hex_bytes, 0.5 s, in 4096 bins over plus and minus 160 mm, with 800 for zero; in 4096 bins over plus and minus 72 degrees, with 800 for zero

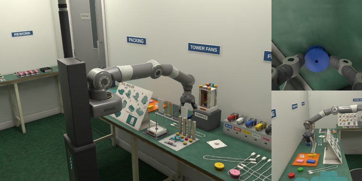R 367 850 1962, 0 100 0, 100 0 9, 43, tips 0 -34 176, 30 112 167, 0 32 178, -30 112 167. Base. Camera 881, -1 31 95, 100 4 0

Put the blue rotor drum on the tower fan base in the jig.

8038006E7800800800D0C800800800800766854800800800800765854800800800
